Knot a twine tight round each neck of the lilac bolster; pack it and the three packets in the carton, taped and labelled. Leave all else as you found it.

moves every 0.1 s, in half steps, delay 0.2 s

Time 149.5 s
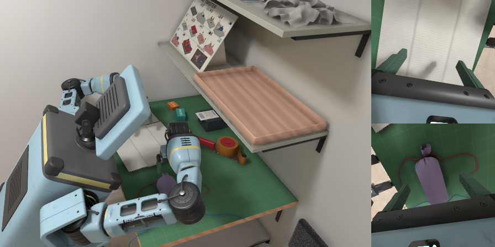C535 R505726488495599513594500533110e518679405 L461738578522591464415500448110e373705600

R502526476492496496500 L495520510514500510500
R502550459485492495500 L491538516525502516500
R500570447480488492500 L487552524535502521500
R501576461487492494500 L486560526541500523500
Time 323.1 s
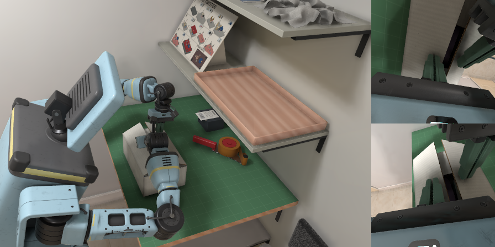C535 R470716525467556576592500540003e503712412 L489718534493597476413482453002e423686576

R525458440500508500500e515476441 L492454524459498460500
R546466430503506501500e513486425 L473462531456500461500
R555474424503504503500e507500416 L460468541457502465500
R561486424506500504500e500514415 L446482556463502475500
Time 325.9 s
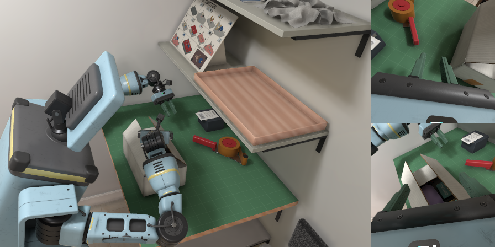C535 R484702520499546589600500501110e507707401 L504727587554562443427500432039e404702585

R488508530500516500500 L596544465500466500500
R496504512500508500500 L593540463499468498500
L586538466499470498500
R500502500 L564528476502476499500
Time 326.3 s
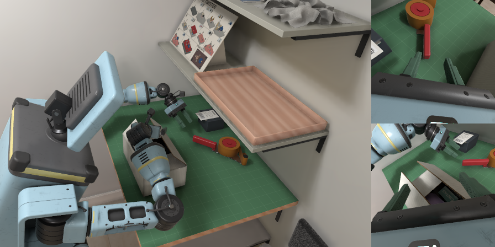C535 R479704530515546587599500484110e503707417 L525736580566562457446499416051e414706581

L541518485502484499500
L519508493
hold
L500500500
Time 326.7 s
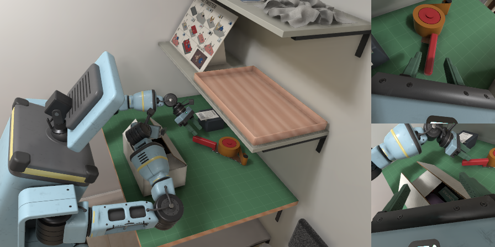C535 R479704530515546587599500483110e503707418 L537742575571562468459500409051e422708575

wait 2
L506510500
L513524500
L519542495
L523554494500498500500
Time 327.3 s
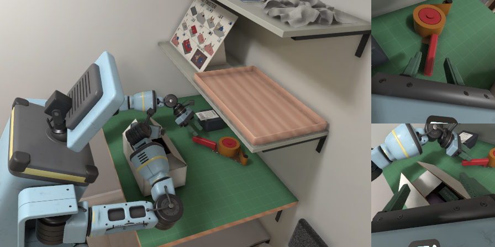C535 R479704530515546587599500483110e503707418 L538742575572562468459500409051e423708574

L519552495
L514542497
L508530497
L506518498
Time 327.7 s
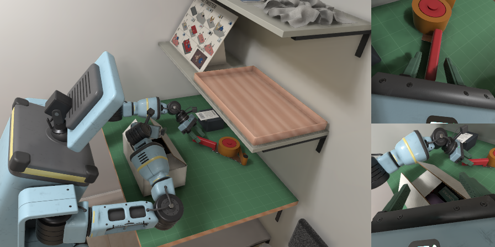C535 R480705530515546587599500483110e503707418 L542753574572562468459500409051e429713568

L504508499
hold
hold
L498500501500500500460
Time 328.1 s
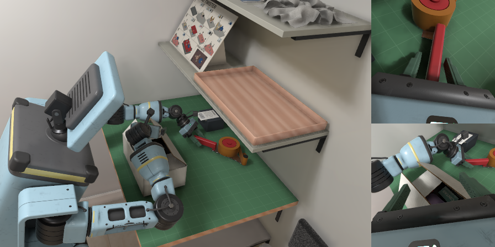C535 R479704530515546587599500483110e503707418 L543757573572562468460500409051e431714566

L498500501500500500460
L500500500500500500460
L500500500500500500466
hold
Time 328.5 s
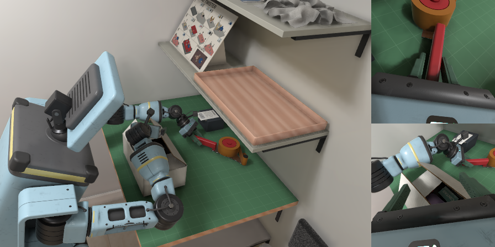C535 R479704530515546587599500483110e503707418 L543757573572562468460500409027e431714566

hold
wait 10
L501500502
hold
hold
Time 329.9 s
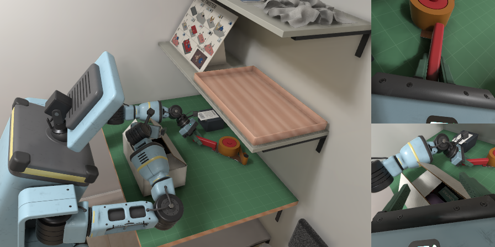C535 R479704530515546587599500483110e503707418 L543757573572562468459500409022e431714566

L501484502
L499466503
L484438508509506495500
L468420516515514488500
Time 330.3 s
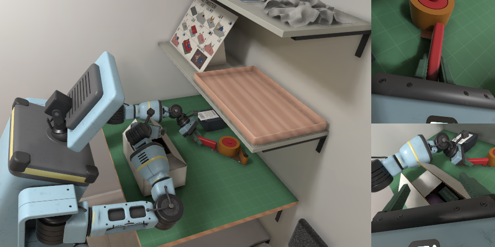C535 R480705530515546587599500483110e503707418 L543756574571563469460500409022e431714566

L451412529520520486500
L440414535526522484500e434466557
L439414536528522483500e431464551
L440418533529524485500
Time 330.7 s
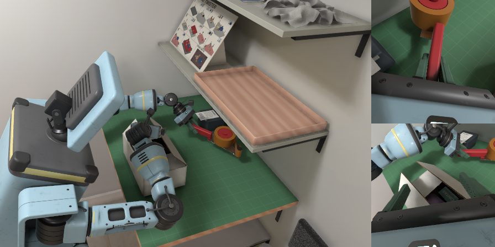C535 R479704530515546587599500483110e503707418 L535740578570564469449514415022e423708574

L447424528532524484500
L455432523538524482500
L465440515540524481500
L471448509541524483500
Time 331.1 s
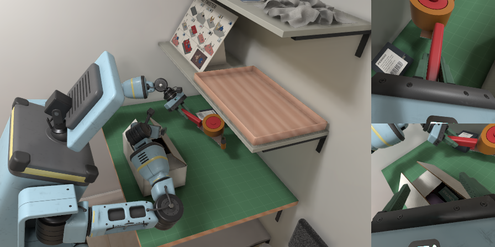C535 R480705530515546587599500483110e503707418 L522724585570565472437539433022e410700583

L476456505541522483500
L480458503540522481500
L481462501540522481500
L481464501540522481500
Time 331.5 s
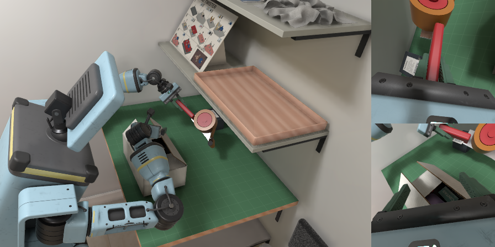C535 R480705530515546587599500483110e503707418 L516713587573566481433564462022e402696587

L481462501540522481500
L481462501539522484500
L480462499539524485500
L480462497539526485500
